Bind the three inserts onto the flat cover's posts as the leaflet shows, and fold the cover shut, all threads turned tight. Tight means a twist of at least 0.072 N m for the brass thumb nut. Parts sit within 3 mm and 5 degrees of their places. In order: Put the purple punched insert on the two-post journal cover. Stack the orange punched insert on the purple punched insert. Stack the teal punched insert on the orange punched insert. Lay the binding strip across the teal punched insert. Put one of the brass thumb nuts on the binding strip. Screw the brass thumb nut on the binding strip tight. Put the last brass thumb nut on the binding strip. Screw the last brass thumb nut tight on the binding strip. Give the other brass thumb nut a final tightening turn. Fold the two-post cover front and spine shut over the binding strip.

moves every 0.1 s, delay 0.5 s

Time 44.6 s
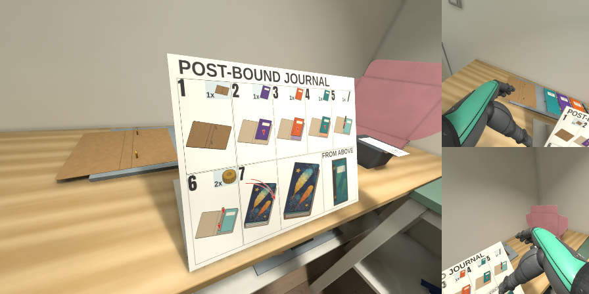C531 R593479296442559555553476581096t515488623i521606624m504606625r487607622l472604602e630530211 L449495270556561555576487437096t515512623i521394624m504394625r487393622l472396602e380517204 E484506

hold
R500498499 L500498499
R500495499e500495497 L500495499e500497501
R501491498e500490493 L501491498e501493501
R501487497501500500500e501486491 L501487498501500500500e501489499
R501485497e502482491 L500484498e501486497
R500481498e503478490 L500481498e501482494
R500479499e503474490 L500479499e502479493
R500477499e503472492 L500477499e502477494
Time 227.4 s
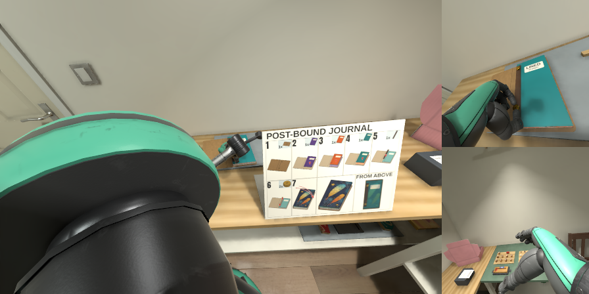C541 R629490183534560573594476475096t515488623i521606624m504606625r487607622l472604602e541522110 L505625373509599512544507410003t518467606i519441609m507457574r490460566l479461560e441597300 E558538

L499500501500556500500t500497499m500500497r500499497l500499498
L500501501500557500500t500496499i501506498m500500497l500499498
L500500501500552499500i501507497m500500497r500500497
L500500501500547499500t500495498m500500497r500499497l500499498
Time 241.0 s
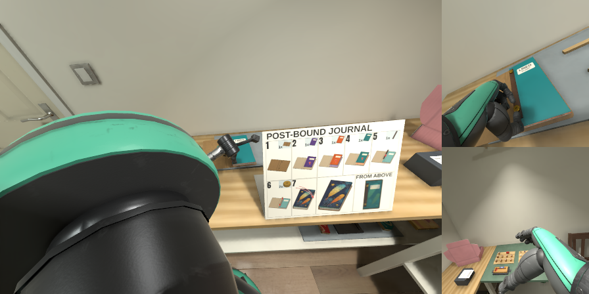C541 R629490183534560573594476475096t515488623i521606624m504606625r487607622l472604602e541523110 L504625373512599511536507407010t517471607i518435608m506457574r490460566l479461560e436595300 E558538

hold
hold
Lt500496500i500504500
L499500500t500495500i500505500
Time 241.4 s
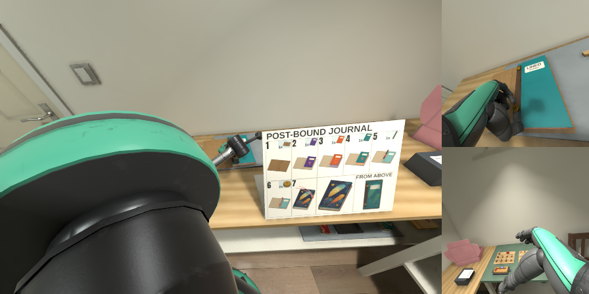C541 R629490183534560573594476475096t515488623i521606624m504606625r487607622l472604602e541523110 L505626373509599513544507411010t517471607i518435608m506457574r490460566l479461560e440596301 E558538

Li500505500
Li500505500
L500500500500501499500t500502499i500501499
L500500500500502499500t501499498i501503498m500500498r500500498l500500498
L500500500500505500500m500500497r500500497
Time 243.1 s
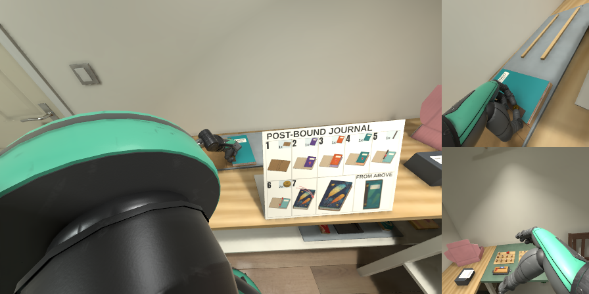C541 R629490183534560573594476475096t515488623i521606624m504606625r487607622l472604602e541523110 L505626373514599496440505420002t518466606i518441608m507456566r491460559l479459554e414568309 E558538

L502500500500552499500
L502500500500544499500r500499499l500500499
L501500500500535500500
L500500500500531500500
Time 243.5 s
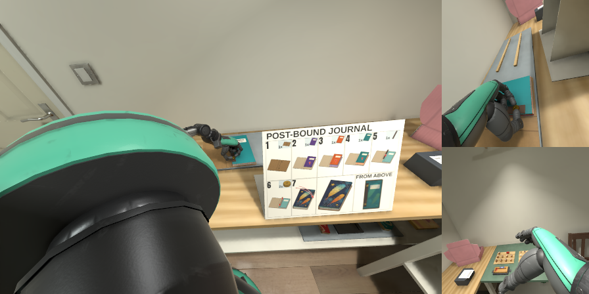C541 R629490183534560573594476475096t515488623i521606624m504606625r487607622l472604602e541523110 L505626373510599489406505467003t518467606i518442608m507456564r491459558l478459552e418561320 E558538

L499499500500526500500t500497498i501503498
L500499500500517500500t500501500i500501500r500501500l500500501
Li500499500
L500499500500498501500t500502500i500498500
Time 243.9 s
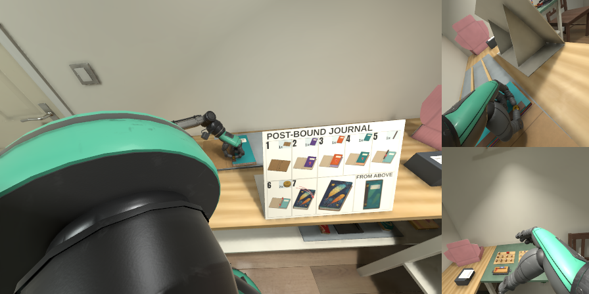C541 R629490183534560573594476475096t515488623i521606624m504606625r487607622l472604602e541523110 L506626373502599484406507534003t518467606i518442608m507455563r490458556l478458551e432557333 E558538

L499499500500489501500t500503500i500497500
L500499500500478500500t499504500i499494500m500501503r500501502l501501502e478496489
L500499500500471500500t499502500m500501507r500501506e473510479
L498500500500468500500m500502507l501502505
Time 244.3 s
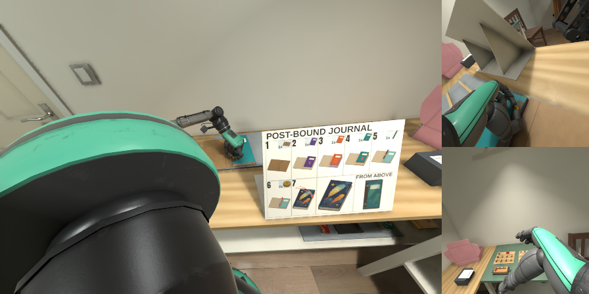C541 R629490183534560573594476475096t515488623i521606624m504606625r487607622l472604602e541523110 L505626373497599485421507560003t519467607i518442608m507455563r490458556l478458551e439559336 E558538

L498500501500460500500i500499500m500500506l500501504
L498500501500450500500m500500505r500500502
L497499501500448499500r500500502l500500502
L498499499500452499500r500500502e477511464
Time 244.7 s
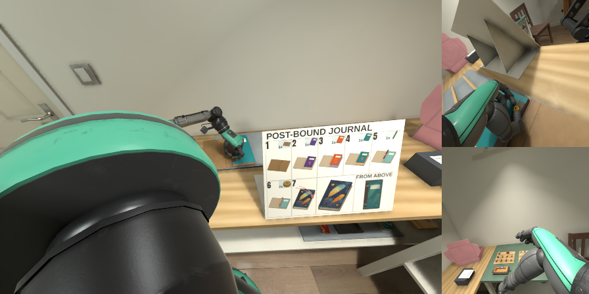C541 R629490183534560573594476475096t515488623i521606624m504606625r487607622l472604602e541523110 L506625373499599484412507548008t518470606i518439608m507455564r490459557l478459552e435558335 E558538

L500500499500456500500r500500502l500500502e487518468
L500500499500457500500r500500502
L500500499500457500500
L501501498500454500500l501500501e516543472
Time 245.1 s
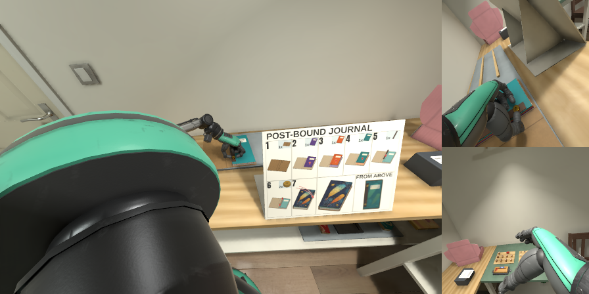C541 R629490183534560573594476475096t515488623i521606624m504606625r487607622l472604602e541523110 L505626373508599487402506480010t518471606i518435608m507457573r490460563l478460557e418564317 E558538

L501501498500448500500l501501501
L502500498500443501500
L503500499500441501500
L503500499500450501500
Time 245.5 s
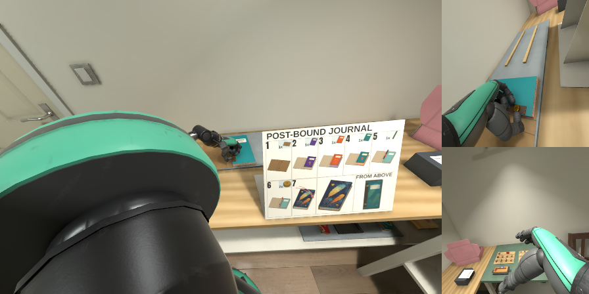C541 R629490183534560573594476475096t515488623i521606624m504606625r487607622l472604602e541523110 L504625373515599495434506425010t518471606i518435608m507457574r490460565l478460559e415572305 E558538

L503501498500469501500
L502502498500486502500
hold
hold
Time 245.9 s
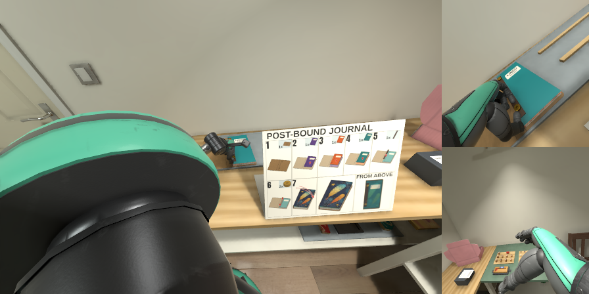C541 R629490183534560573594476475096t515488623i521606624m504606625r487607622l472604602e541523110 L504625374514599507506506400010t518471606i518435608m507457574r490460566l479461560e432593298 E558538

hold
hold
hold
Lt500498500i500503500
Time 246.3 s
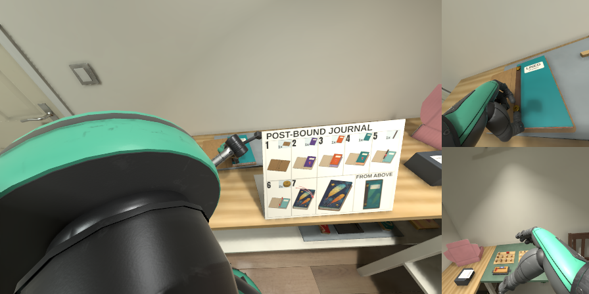C541 R629490183534560573594476475096t515488623i521606624m504606625r487607622l472604602e541522110 L504625373510599513544507410010t518471606i518435608m507457574r490460566l479461560e441598298 E558538

Lt500495500i501505500
L500500501i501505500
Li501505500
L500500500500501500500t500501500i500502500
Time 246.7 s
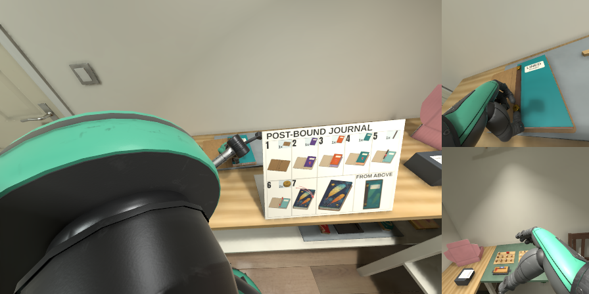C541 R629490183534560573594476475096t515488623i521606624m504606625r487607622l472604602e541523110 L505626373509599512544507411010t518471606i518435608m507457574r490460566l479461560e441598298 E558538

L500500500500502500500t500501499i500502499l500500499
L500500500500505500500t500498498i500504497m500500497r500500497l500500498e493496501
L500500500500511500500t501496497i501505496l501500497e486492501
L500500501500529500500t500498499i500503498m500500497r500500497
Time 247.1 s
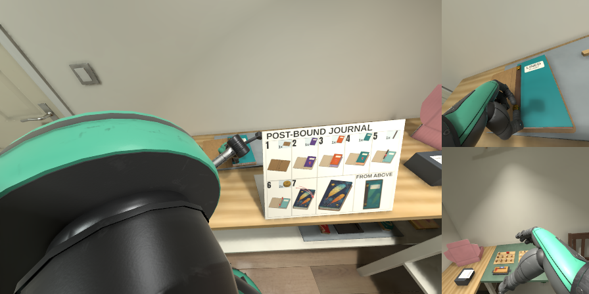C541 R629490183534560573594476475096t515488623i521606624m504606625r487607622l472604602e541523110 L505626373509599512544507410003t517467607i519440608m507457574r490460566l479461560e442598299 E558538

L499500502500547500500t500497499i501505498m500500497r500500497l501499497
L499500502500556500500m500500497r500500497
L499500502500557499500t500496499i501506498m500500497r500500497l500500498e455448516
L500500501500552499500t500495498i501507497m500500497r500500497l500500498
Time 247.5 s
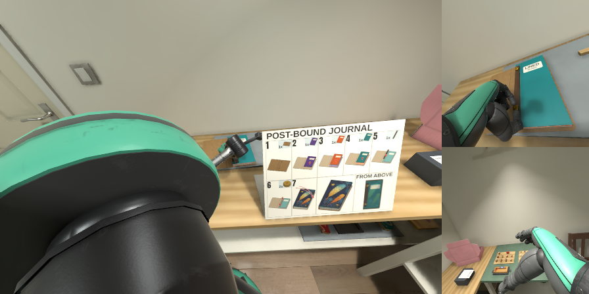C541 R629490183534560573594476475096t515488623i521606624m504606625r487607622l472604602e541523110 L505626373510599511536507407003t518467606i518441607m507457572r490460564l479461558e438596299 E558538

L500499501500547499500m500500497l500500498
L500499501500543499500m500500497r500499497l500499498e493460530
L500499502501542499500m500500497l500499498
L501500502501541499500
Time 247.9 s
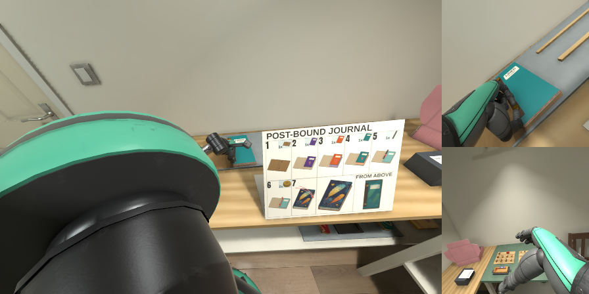C541 R629490183534559573594476475096t515488623i521606624m504606625r487607622l472604602e541523110 L505626374514599502473506404002t518466606i518441608m507457569r490460561l479460555e424586299 E558538

L501500501500545499500
L502500500500552500500m500499499r499499499l500499499
L502500500500552500500
L501499500500544499500
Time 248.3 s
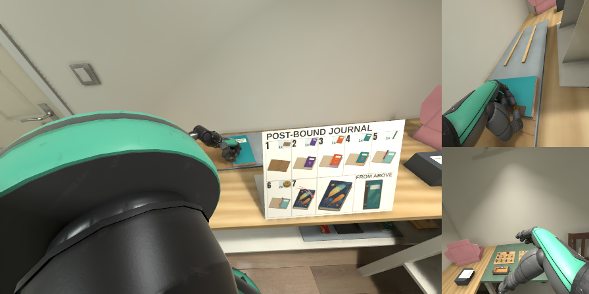C541 R629490183534560573594476475096t515488623i521606624m504606625r487607622l472604602e541523110 L505626373512599491414506449002t518467606i518441608m507457565r491459557l479460552e415563314 E558538

L500499500500537499500m500499500r500498499
L500499500500532500500t500496498i501504498r500499500
L500499500500522500500t500499499i500501499
L500499500500511500500t500501500i500499500m500501500r500501500
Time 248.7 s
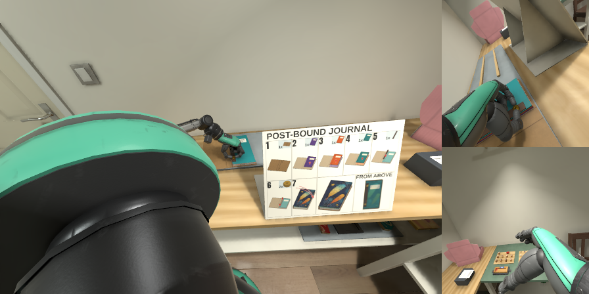C541 R629490183534560573594476475096t515488623i521606624m504606625r487607622l472604602e541523110 L506626373504599485402506517003t518467606i518442608m507456563r490459556l478459551e427561328 E558538

L499499500500502500500t500502500i500498500r500501500
L499498500500493501500t500503501i500498500
L500499499500480501500t499504501i499495500m500501503r500501502l500501501e481504488
L500500500500470500500t499502500m500500506r500501504l500501504e474516477
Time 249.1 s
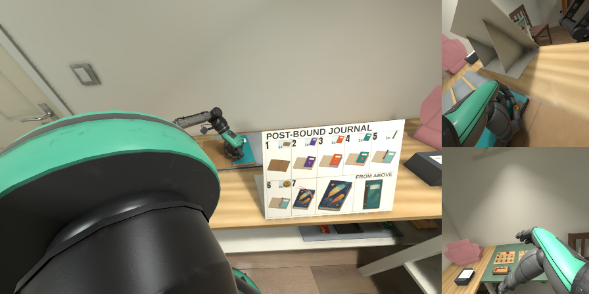C541 R629490183534560573594476475096t515488623i521606624m504606625r487607622l472604602e541523110 L505626373498599484418507557003t518467606i518442608m507455563r490457556l478458551e437560335 E558538

L498500501500465500500m500500508l500501503
L498499501500457500500r500501506l501501505
L498500500500448500500m500500505l500500503
L498499500500448499500r500500504l500500503
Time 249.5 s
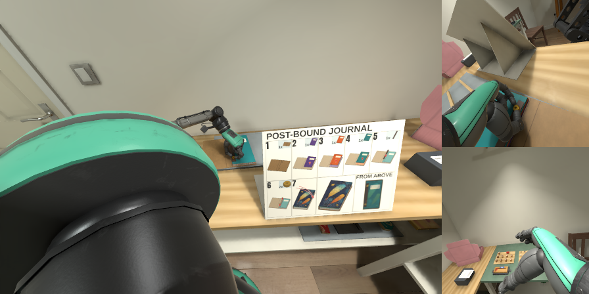C541 R629490183534560573594476475096t515488623i521606624m504606625r487607622l472604602e541523110 L506625373498599484414507550007t518470607i518439608m507456563r490459556l478459551e436561334 E558538

L498499500500453499500m499500503r500500502l500500502
L500500499500456500500r500500502e485506474
L501500498500457500500r500500502
L501500499500457500500l501500501
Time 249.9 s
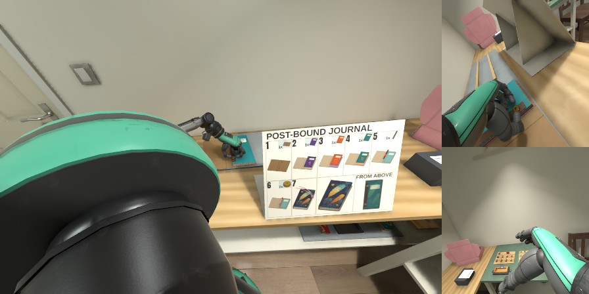C541 R629490183534560573594476475096t515488623i521606624m504606625r487607622l472604602e541523110 L505626373506599486400506500009t517471607i518436608m507456571r490460562l478460556e426565324 E558538

L500501499500454500500e516542472
L500501499500448500500
L502500498500443501500l500501501
L503500498500441501500
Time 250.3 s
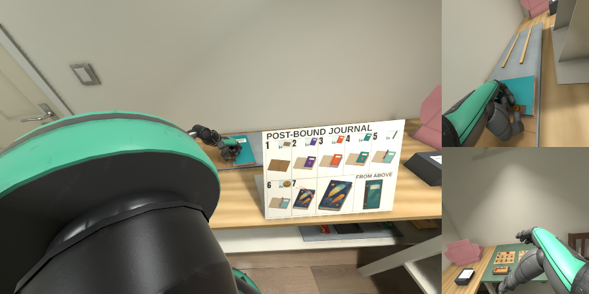C541 R629490183534560573594476475096t515488623i521606624m504606625r487607622l472604602e541523110 L505625373514599494429506430009t517471607i518436608m506456574r490460565l478460558e415570308 E558538

L503500498500450501500
L503502498500469501500
L502503499500486502500
hold
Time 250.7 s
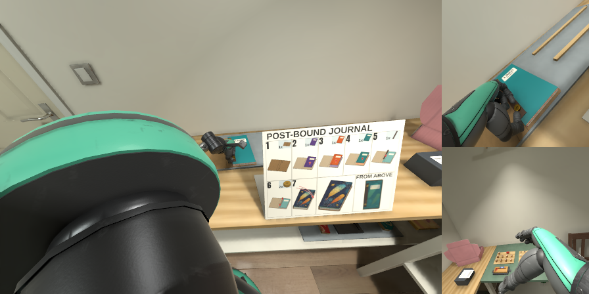C541 R629490183534560573594476475096t515488623i521606624m504606625r487607622l472604602e541523110 L504625374515599505495506400009t517471607i518436608m506456574r490460566l479460559e426589298 E558538

hold
L501500499499500500500
hold
L501500500
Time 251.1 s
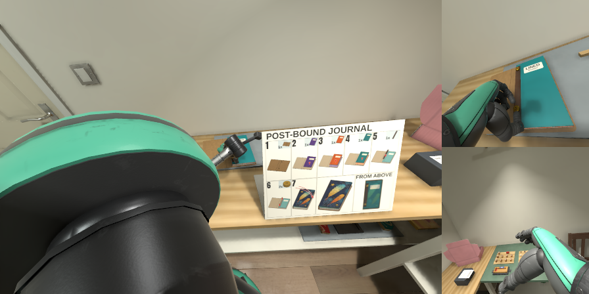C541 R629490183534560573594476475096t515488623i521606624m504606625r487607622l472604602e541523110 L504626373510599513544507410009t517471607i518436608m506456574r490460566l479461560e441598298 E558538

Lt500495500i501505500e498498503
hold
Li501505500
L500499500t500499500i500505500
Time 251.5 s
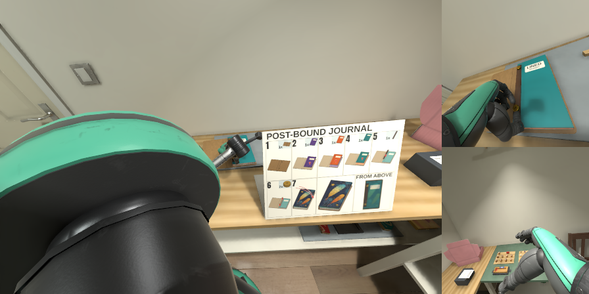C541 R629490183534560573594476475096t515488623i521606624m504606625r487607622l472604602e541523110 L505626373509599512545507411009t517471607i518436608m506456574r490460566l479461560e442598298 E558538

Lt500501499i500502499m500500499r500500499l500500499
Lt500498498i500503498m500500497r500500497l500500498
Lt501496497i501504496l501500497
Lm500500497r500500497
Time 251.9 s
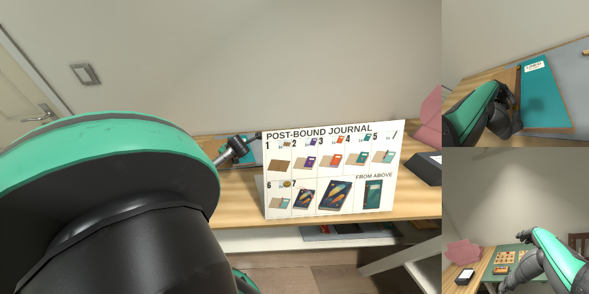C541 R629490183534560573594476475096t515488623i521606624m504606625r487607622l472604602e541523110 L505626373509599512545506411004t517467607i518440608m506456574r490460566l479461560e441598299 E558538

Lt501494498i501506497m500500497r500500497l501499497
Lm500500497r500500497
L500499500500501500500m500500497r500500497l500500498
L500500500500502500500i501507497m500500497r500500497l500500498
L500500500500503500500m500500497l500500498
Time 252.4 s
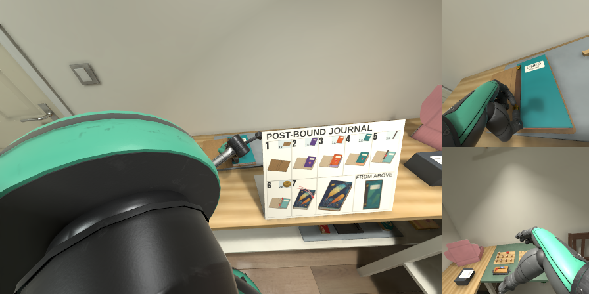C541 R629490183534560573594476475096t515488623i521606624m504606625r487607622l472604602e541523110 L505626373509599512545506411003t518466606i518441607m506456571r490460563l479461557e441598299 E558538

L500500500500506500500
L500500501500518500500m501500497r500499498l500499498
L500500502500537500500
L499500502501552500500e448463501
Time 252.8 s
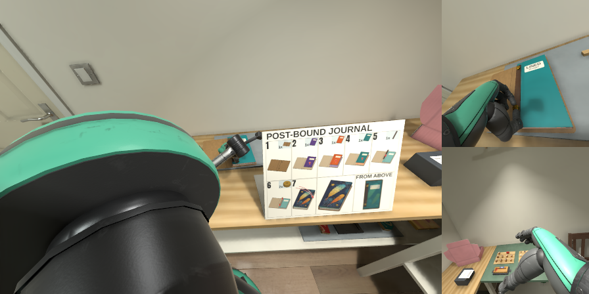C541 R629490183534560573594476475096t515488623i521606624m504606625r487607622l472604602e541523110 L505626373510599512543507410002t518466606i518441608m506456567r490460560l479461554e441598299 E558538

L499500502501558500500m500499499r499499499l500499499
L499500501500555500500
L500500501500549499500
L500500501500545499500t499495497r500498499
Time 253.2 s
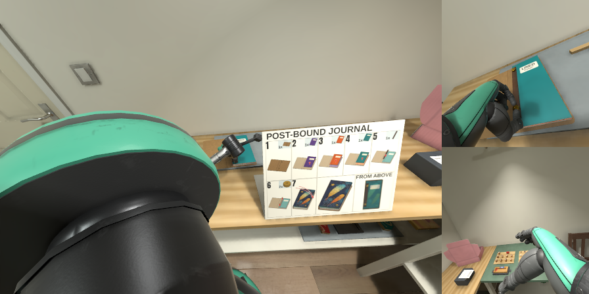C541 R629490183534560573594476475096t515488623i521606624m504606625r487607622l472604602e541523110 L505626373512599509525506403002t518466606i518442608m506456564r491460558l479460552e437596298 E558538

L500500502500543499500
L501500502501541499500
L501499502501542499500
L501500501500548500500
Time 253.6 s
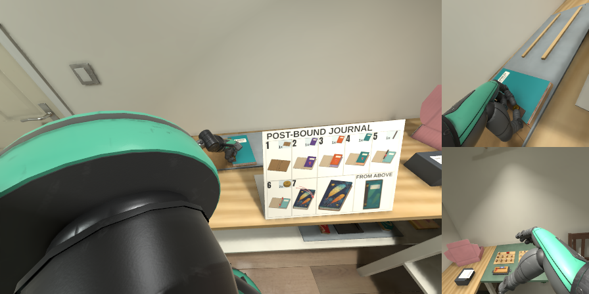C541 R629490183534560573594476475096t515488623i521606624m504606625r487607622l472604602e541523110 L505626373514599498448506415003t518466606i518441608m507455563r490459557l478459551e418578303 E558538

L502500500500553500500
L502499500500549499500
L501499500500540499500
L500499500500534500500
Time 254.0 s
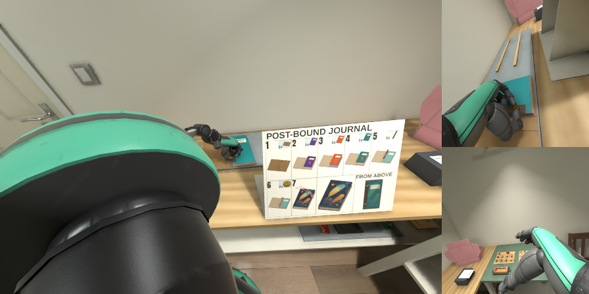C541 R629490183534560573594476475096t515488623i521606624m504606625r487607622l472604602e541523110 L505626373510599489405506469003t518466606i518442608m507455563r490457556l478459551e418562318 E558538

L500499500500528500500t500497499i501504498
L500498500500519500500t500499500i500501500
Lt500501500i500499500
L499499500500499501500t500502500i500498500
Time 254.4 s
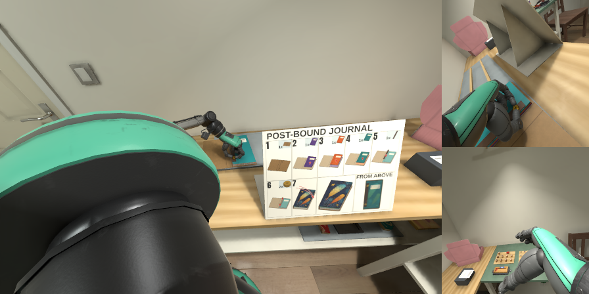C541 R629490183534560573594476475096t515488623i521606624m504606625r487607622l472604602e541523110 L505626373502599484407507536003t518466606i518442608m507455563r490457556l478459551e431559332 E558538

L500499500500489501500t500503500i500497500e490500495
L500499500500477500500t500504500i499497500e479509484
L499500500499468500500i499496500m500501505r500502504l500500503e472515475
L498499501500463500500t500501500m500502507r500501504l500501503
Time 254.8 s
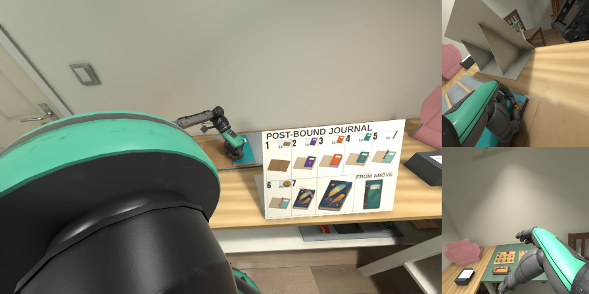C541 R629490183534560573594476475096t515488623i521606624m504606625r487607622l472604602e541523110 L505626373497599485421507561003t518466606i518441608m507455563r490457556l478459551e439560336 E558538

L498500501500454500500m500501509r500502507l501502506
L498500501500448500500
L497499500500449499500m499499504r500500504l500500503
L499499499500454499500r500500502l500500502
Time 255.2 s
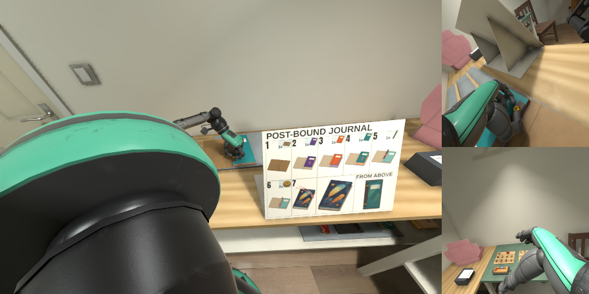C541 R629490183534560573594476475096t515488623i521606624m504606625r487607622l472604602e541523110 L505626373501599484407507536009t518470606i518438608m507456564r490458557l478459551e432563330 E558538

L500500499500457500500r500500502l500500502e487508474
L501500499500457500500m500500501
L501500499500457500500
L501501498500452500500r500500501
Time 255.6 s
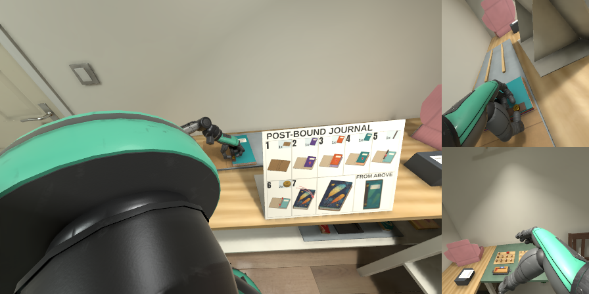C541 R629490183534560573594476475096t515488623i521606624m504606625r487607622l472604602e541523110 L505626374509599487403506475009t518470606i517436608m507457572r490459563l479461557e421567319 E558538

L501501498500446501500
L502500498500442501500
L502500499500442501500
L503501498500455501500
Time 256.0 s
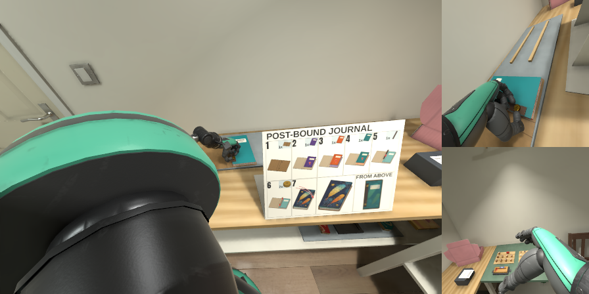C541 R629490183534560573594476475096t515488623i521606624m504606625r487607622l472604602e541523110 L505625373515599497444506417009t518470606i517435608m506457574r490459565l478461559e416574304 E558538

L503502498500475501500
L502502499500490501500
hold
L500500499499499501500
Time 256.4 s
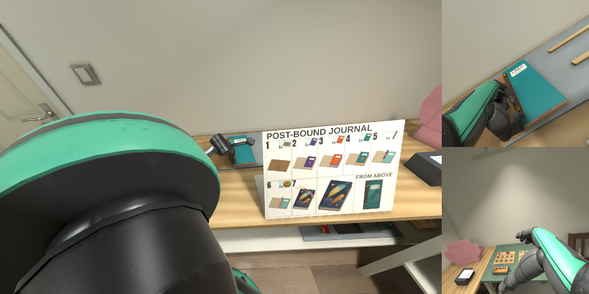C541 R629490183534560573594476475096t515488623i521606624m504606625r487607622l472604602e541523110 L504625374513599509522506403009t518470606i517435608m506457574r490459566l478461559e433594298 E558538

L501500500499500501500
L501500500
Lt500499500i500502499
Lt500495500i501506499
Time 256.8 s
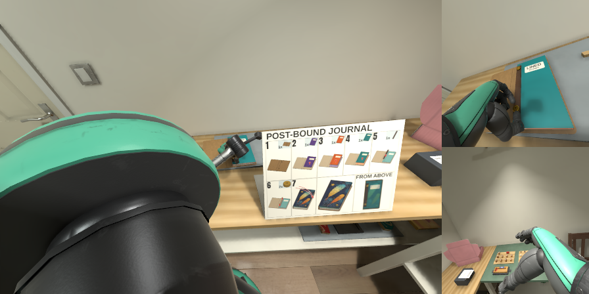C541 R629490183534560573594476475096t515488623i521606624m504606625r487607622l472604602e541523110 L505626373510599513544507411009t518470606i517435608m506457574r490459566l478461559e441598298 E558538

L500500500500499500500
Li501505500
L501500500500500500500t500503500i501505500
L500500500500501500500t500502500i500501500
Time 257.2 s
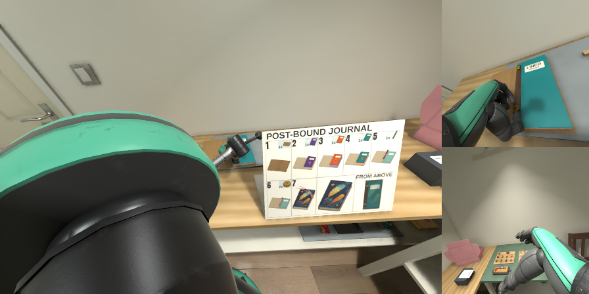C541 R629490183534560573594476475096t515488623i521606624m504606625r487607622l472604602e541523110 L505626373509599512544507411009t518470606i517436608m506457574r490459566l478461559e441598299 E558538

L500501500500502500500t500498498i500503498m500500499r500500499l500500499
L500502500500504500500t500496498i500504498m500500498r500500498
L500501500500507500500m500500497r500500497l501500498
L500501500500512500500
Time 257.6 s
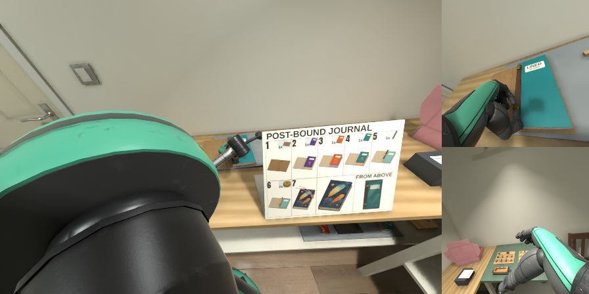C541 R629490183534560573594476475096t515488623i521606624m504606625r487607622l472604602e541523110 L505626373509599512545507411003t517467607i518441608m506457574r490459566l478461559e442598299 E558538

L500502501500516500500t500497499i501505498m500500498r500500498l500500498
L500502501500518500500t500496498i501506497m500500498
L500502501500519500500t500495498r500500498
L500502501500519500500i501507497m500500498l500500499
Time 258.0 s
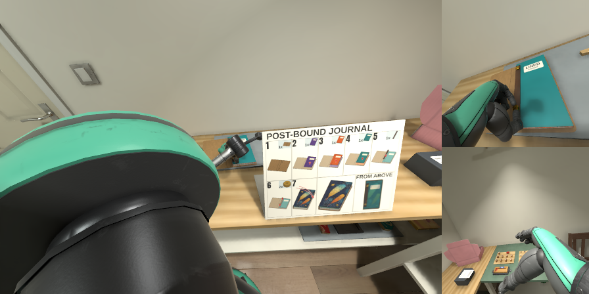C541 R629490183534560573594476475096t515488623i521606624m504606625r487607622l472604602e541523110 L505626373510599512540507408003t518467606i518442608m506456572r490459564l478461558e440597299 E558538

L500502501500519500500
L500502501500519500500t500494497i501508496r500499499l501499499
L500502501500519500500
L500502501500519500500t500492496i502509495m500500499r500499499l500499499
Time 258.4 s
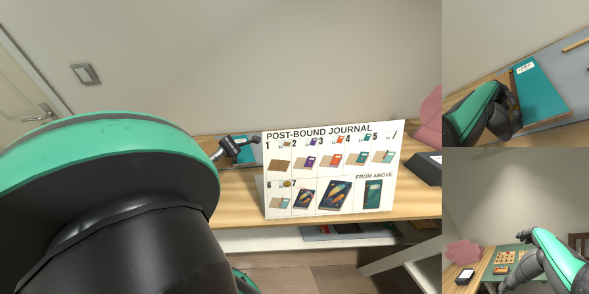C541 R629490183534560573594476475096t515488623i521606624m504606625r487607622l472604602e541523110 L505626374513599509515507401003t518467606i518442608m506456570r490459562l478460556e432593298 E558538

L500502501500519500500
L500502501500518500500t500491495i502511494m500499498r499500499l500500499
L500502501500518500500
L500502501500519500500
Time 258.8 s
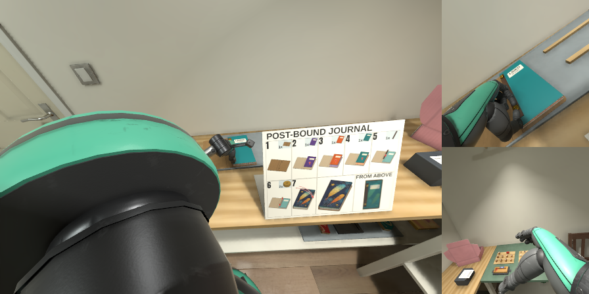C541 R629490183534560573594476475096t515488623i521606624m504606625r487607622l472604602e541523110 L505626374514599505491507401002t518467606i518442608m506456568r490459561l479460555e427589298 E558538

L500502501500519500500t501489495i503512493m500500499r500499498l500500499
L500502501500519500500
L500502501500519500500t501488494i502513492m500500499l500500499
L501502500500519500500
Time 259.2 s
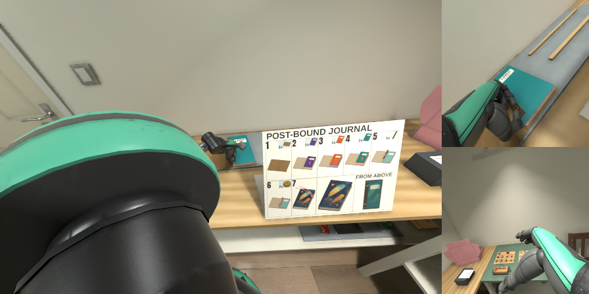C541 R629490183534560573594476475096t515488623i521606624m504606625r487607622l472604602e541523110 L505626374515599501462507408003t518467606i518442608m506456567r490459560l478459554e420581301 E558538

L501502500500519500500t502487493i497514491m500500499r500500499l501499499
L501502501500519500500
L500503501500518500500
L500503501500518500500t502485492i501516490m500500498r500499499l500500499
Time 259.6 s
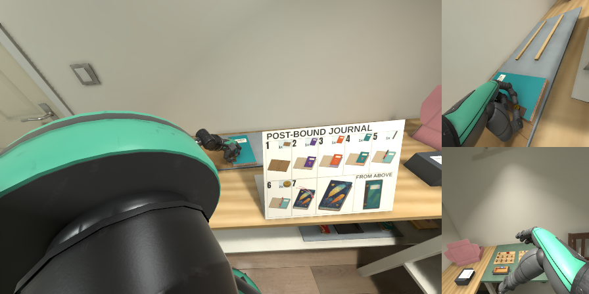C541 R629490183534560573594476475096t515488623i521606624m504606625r487607622l472604602e541523110 L505626374515599496438507422002t517466606i524442608m506456566r490458558l478459553e416573306 E558538

L500502501500519500500
L500502501500519500500
L500503500500519500500
L500503500501519500500
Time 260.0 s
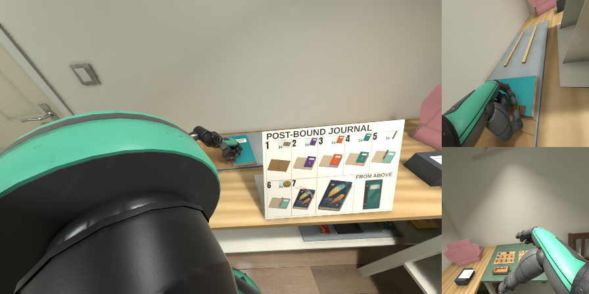C541 R629490183534560573594476475096t515488623i521606624m504606625r487607622l472604602e541523110 L506626374514599492419507442003t518466606i520442608m506456565r490458557l479458552e415566312 E558538

L500502500500519500500
L500502500500519501500
L500503500500519501500
L500503500500519500500
